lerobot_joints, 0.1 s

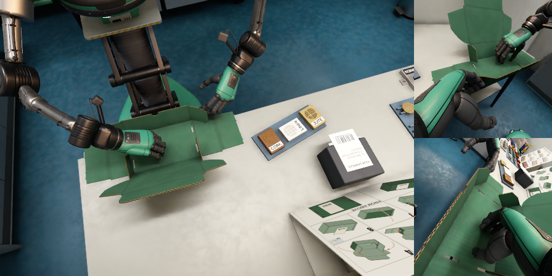R joints 58 24 -51 82 76 -74 -43, 526 -18 868, 1 -1 -100, 12 99 -1, 43, tips 15 18 125, 21 76 125, 4 75 125, -13 77 122, -27 78 109. L joints 9 74 -18 115 110 -43 9, 417 194 897, -26 -67 -70, -95 30 7, 70, tips 15 -4 124, 21 -89 125, 4 -89 125, -13 -90 122, -27 -89 109. Torso joints 251. Base. Camera 844 94 1565, -39 10 -92, 29 96 -2
{"right_j1.pos": 57.8, "right_j2.pos": 24.1, "right_j3.pos": -50.8, "right_j4.pos": 82.3, "right_j5.pos": 75.6, "right_j6.pos": -74.5, "right_j7.pos": -42.8, "right_grip.pos": 44, "right_thumb_x.pos": 15.2, "right_thumb_y.pos": 18.0, "right_thumb_z.pos": 124.8, "right_index_x.pos": 21.1, "right_index_y.pos": 75.7, "right_index_z.pos": 125.3, "right_middle_x.pos": 4.1, "right_middle_y.pos": 75.5, "right_middle_z.pos": 125.4, "right_ring_x.pos": -12.8, "right_ring_y.pos": 76.5, "right_ring_z.pos": 121.6, "right_little_x.pos": -27.5, "right_little_y.pos": 77.7, "right_little_z.pos": 109.4, "left_j1.pos": 9.0, "left_j2.pos": 73.8, "left_j3.pos": -18.5, "left_j4.pos": 114.8, "left_j5.pos": 109.7, "left_j6.pos": -42.6, "left_j7.pos": 8.5, "left_grip.pos": 72, "left_thumb_x.pos": 15.4, "left_thumb_y.pos": -4.0, "left_thumb_z.pos": 123.9, "left_index_x.pos": 20.9, "left_index_y.pos": -88.6, "left_index_z.pos": 124.9, "left_middle_x.pos": 3.7, "left_middle_y.pos": -88.6, "left_middle_z.pos": 125.2, "left_ring_x.pos": -12.8, "left_ring_y.pos": -90.0, "left_ring_z.pos": 121.7, "left_little_x.pos": -27.1, "left_little_y.pos": -88.8, "left_little_z.pos": 109.3, "t1.pos": 250.9, "forward.pos": 0.0, "left.pos": 0.0, "turn_left.pos": 0.0}

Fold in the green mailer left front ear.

{"right_j1.pos": 57.5, "right_j2.pos": 23.8, "right_j3.pos": -51.6, "right_j4.pos": 81.2, "right_j5.pos": 75.0, "right_j6.pos": -74.6, "right_j7.pos": -43.4, "right_grip.pos": 47, "right_thumb_x.pos": 14.2, "right_thumb_y.pos": 17.0, "right_thumb_z.pos": 123.8, "right_index_x.pos": 21.2, "right_index_y.pos": 78.7, "right_index_z.pos": 126.3, "right_middle_x.pos": 4.3, "right_middle_y.pos": 75.9, "right_middle_z.pos": 125.8, "right_ring_x.pos": -12.7, "right_ring_y.pos": 76.5, "right_ring_z.pos": 121.6, "right_little_x.pos": -27.4, "right_little_y.pos": 77.9, "right_little_z.pos": 109.4, "left_j1.pos": 17.1, "left_j2.pos": 68.0, "left_j3.pos": -23.5, "left_j4.pos": 111.7, "left_j5.pos": 102.0, "left_j6.pos": -44.7, "left_j7.pos": 15.1, "left_grip.pos": 70, "left_thumb_x.pos": 15.4, "left_thumb_y.pos": -6.0, "left_thumb_z.pos": 123.9, "left_index_x.pos": 20.9, "left_index_y.pos": -88.1, "left_index_z.pos": 124.9, "left_middle_x.pos": 4.7, "left_middle_y.pos": -88.3, "left_middle_z.pos": 125.2, "left_ring_x.pos": -12.8, "left_ring_y.pos": -89.8, "left_ring_z.pos": 121.7, "left_little_x.pos": -27.0, "left_little_y.pos": -90.8, "left_little_z.pos": 109.3, "t1.pos": 250.4, "forward.pos": 0.0, "left.pos": 0.0, "turn_left.pos": 0.0}
